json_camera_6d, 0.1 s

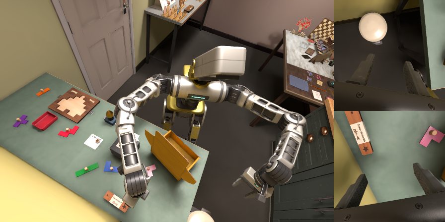R -121 342 633, -12 58 81, 49 -67 56, 86. L 335 357 686, -31 67 68, -65 -67 36, 54. Base. Camera 875, 12 -58 -81
{"right": {"position": [-0.121, 0.342, 0.633], "rotation": [-0.861, -0.466, 0.203, 0.494, -0.669, 0.556], "gripper": 0.086}, "left": {"position": [0.335, 0.357, 0.686], "rotation": [-0.693, 0.328, -0.642, -0.651, -0.668, 0.360], "gripper": 0.054}, "base": [0.000, 0.000, 0.000]}

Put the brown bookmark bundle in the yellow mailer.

{"right": {"position": [-0.126, 0.344, 0.636], "rotation": [-0.861, -0.466, 0.204, 0.494, -0.669, 0.556], "gripper": 0.086}, "left": {"position": [0.336, 0.357, 0.686], "rotation": [-0.693, 0.328, -0.642, -0.651, -0.668, 0.361], "gripper": 0.054}, "base": [0.000, 0.000, 0.000]}
